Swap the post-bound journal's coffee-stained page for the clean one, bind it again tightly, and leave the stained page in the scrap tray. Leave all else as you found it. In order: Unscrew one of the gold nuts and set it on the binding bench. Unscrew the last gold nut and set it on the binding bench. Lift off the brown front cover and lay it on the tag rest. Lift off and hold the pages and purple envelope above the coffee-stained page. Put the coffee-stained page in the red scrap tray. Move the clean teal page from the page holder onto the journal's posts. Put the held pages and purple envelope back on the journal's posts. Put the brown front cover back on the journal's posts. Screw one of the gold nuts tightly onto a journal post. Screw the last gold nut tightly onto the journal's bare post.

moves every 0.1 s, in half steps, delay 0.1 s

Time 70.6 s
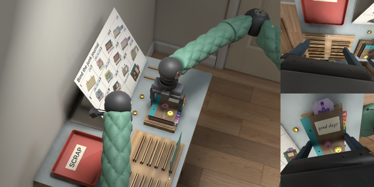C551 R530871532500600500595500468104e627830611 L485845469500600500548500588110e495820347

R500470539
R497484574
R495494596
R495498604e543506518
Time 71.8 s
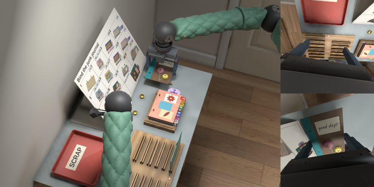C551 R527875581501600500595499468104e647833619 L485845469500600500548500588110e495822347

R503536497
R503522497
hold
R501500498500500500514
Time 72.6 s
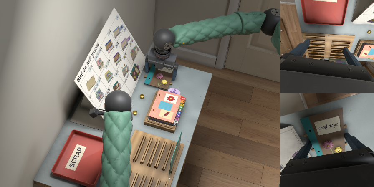C551 R527884582500600500595500468110e648837619 L485845469500600500548500588110e495822347

hold
hold
hold
R501496498
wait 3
R501486498
R501472498
R502448499
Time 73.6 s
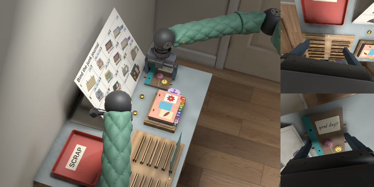C551 R527881582500600500595500468110e647836619 L485845469500600500548500588110e495822347

R503428495
R503422474
R505430450e472470490
R505454425
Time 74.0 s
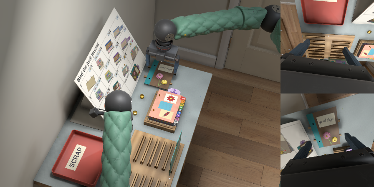C551 R527866577500600500595500468110e645829618 L485845469500600500548500588110e495822347

R508478407
R508494401
R507496403
R508496401
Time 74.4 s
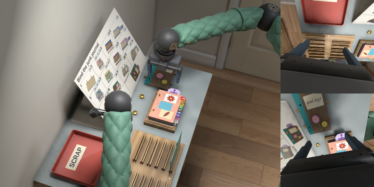C551 R528864559500600501595500468110e640828616 L485845469500600500548500588110e495822347

R510494401
R509496411
R508496422498500501500e459498483
R506496446
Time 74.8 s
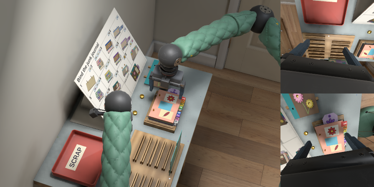C551 R530864536500600500595500467110e629827612 L485845469500600500548500588110e495822347

R505496464
R502500484
hold
hold
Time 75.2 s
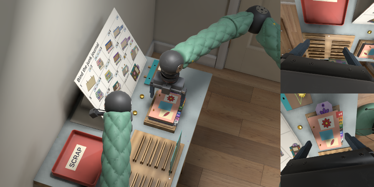C551 R530864532500600500595500468110e627826611 L485845469500600500548500588110e495821347

R504496501
hold
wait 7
R502508501
R502520501
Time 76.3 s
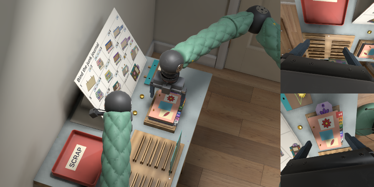C551 R530864532500600500595500468110e627826611 L485845469500600500548500588110e495821347

R502532499
R502538499500498500500
R502536499
R502526499
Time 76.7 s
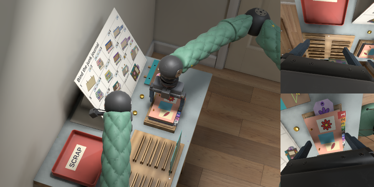C551 R530872532500600500595500468110e627831611 L485845469500600500548500588110e495821347

R502510499
hold
hold
R502498501
R502500501
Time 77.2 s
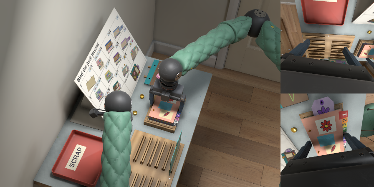C551 R530874531500600500595500468110e627832611 L485845469500600500548500588110e495821347

hold
R502500499
R502500499
hold
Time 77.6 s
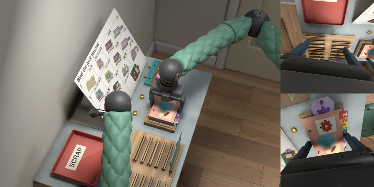C551 R530875531500600500595500468110e627832611 L485845469500600500548500588110e495821347

R502500501
hold
R502500501
R501500498
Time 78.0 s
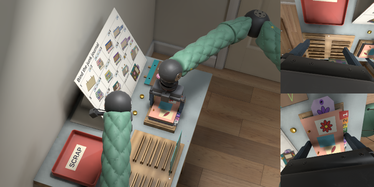C551 R530875531500600500595500468110e627832611 L485845469500600500548500588110e495821347

R501500498
R502498501
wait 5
R502496499
hold
hold
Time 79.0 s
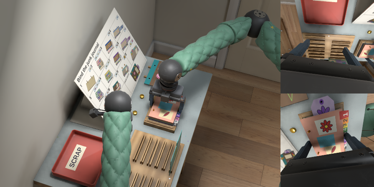C551 R530875531500600500595500468110e627833611 L485845469500600500548500588110e495821347

R502496501502500501460
R502496501502500501460
R502498499500500500460
R502498499500500500490
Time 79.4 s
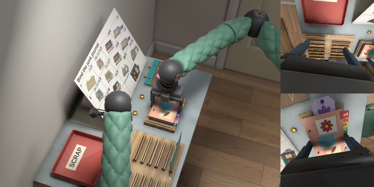C551 R530875531500600500595500468101e627832611 L485845469500600500548500588110e495821347

R502498501500500500490
R502498501498500499490
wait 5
R502498499500500500514
hold
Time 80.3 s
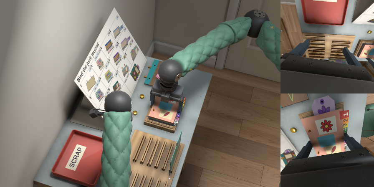C551 R530875531500600500595500468109e627832611 L485845469500600500548500588110e495821347

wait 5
R502498501
hold
R502498501500500500460
R502496501500500500460
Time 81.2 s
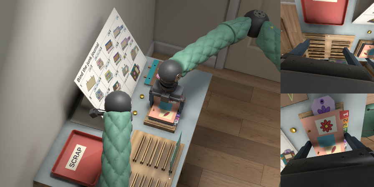C551 R530875531500600500595500468110e627832611 L485845469500600500548500588110e495821347

R502496501500500500460
R502498499500500500490
R502498499500500500490
R502498499500500500490
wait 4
R502492501
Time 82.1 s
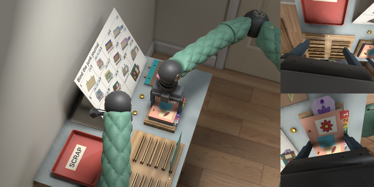C551 R530875531500600500595500468101e626832611 L485845469500600500548500588110e495821347

R502486501
R502482501
R504480499
R504478499
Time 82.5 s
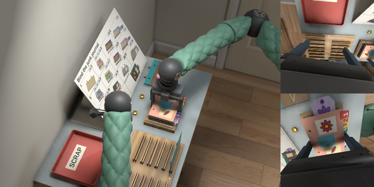C551 R530873531500600500595500468101e626832611 L485845469500600500548500588110e495821347

R502478501
R502482501
R502486499
R502490499
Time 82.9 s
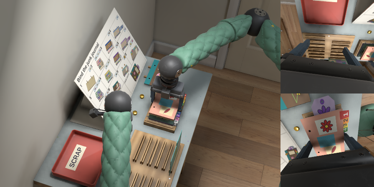C551 R530869531501600500595500468101e626830611 L485845469500600500548500588110e495821347

hold
hold
hold
R502490501
R501480502499498502500 L504498501499500502496
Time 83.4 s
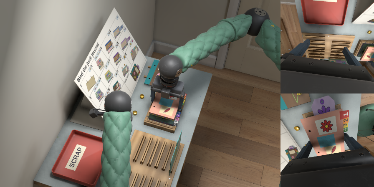C551 R530869531501600500595500468101e626829611 L485845469500600500548500588110e495821347

R502466507499486502500 L513498506498504506500e499484512
R506456516500472500500 L526498511495508511485e500466516
R510454540500458500500 L542496520493514519500e498462531
R513460561500448500500 L554498529491518527475e497458543
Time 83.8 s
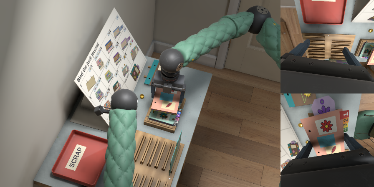C551 R531860536500600500599500488101e629826612 L489845471492600497553507585110e495815349

R514462572500444500500 L559498534488520530500e498446553
R516462573500444500500 L559498534488520530472e502434554
R514462572500442500500 L560498530488520530500e503440559
R514462572500442500500 L560496530488520528489e506440564
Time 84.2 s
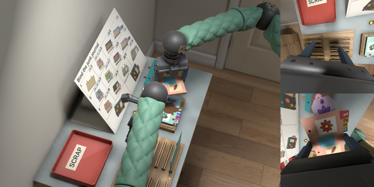C551 R533854550500600500597500526101e636825615 L501846478471595492560525576074e496804357

R513462570502444501500e530492510 L558498532490520528500e516422566
R513462570502444501500e535468507 L560496532490522530490e518422571
R515462568502444501500e531468506 L560494530488520528500e519434577
R513460568500444500500e526486505 L560496532488520528490e527424584
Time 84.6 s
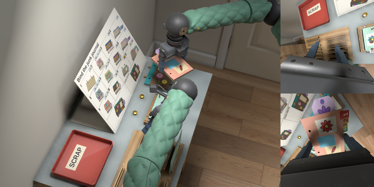C551 R537845568500600500573500568101e648820618 L515846486447584490563548561053e500783375

R511468559500444500500e515500504 L557498534488520530500e537418588
R509474546502444501500e508502502 L557500534488522530492e544416590
R506480531502452501500e500502500 L553504533490522528500e544434592
R504484518502464499500e498492499 L549506534490520528494e546442599
